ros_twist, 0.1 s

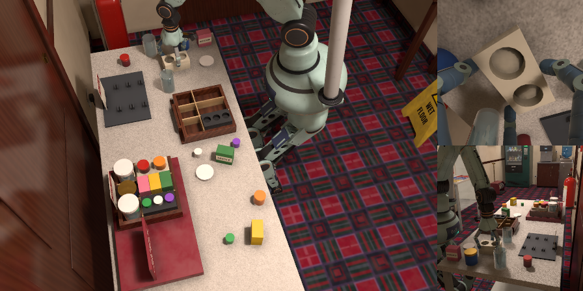R 404 -210 51, 0 -1 -100, 80 60 0, 84, tips 0 -51 147, 43 25 147, -43 24 147. Base. Camera 502 1058 1260, -12 -54 -83, -97 23 0

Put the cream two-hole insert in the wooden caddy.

twist: {linear: {x: 0.000, y: 0.000, z: 0.000}, angular: {x: 0.00, y: 0.00, z: 0.00}}
gripper: {position: 0.077}
thumb: {thumb_x: 0.000, thumb_y: 0.069, thumb_z: -0.010}
index: {index_x: -0.085, index_y: -0.051, index_z: -0.010}
middle: {middle_x: 0.085, middle_y: -0.052, middle_z: -0.010}
cmd_vel: {linear: {x: 0.000, y: 0.000}, angular: {z: 0.00}}
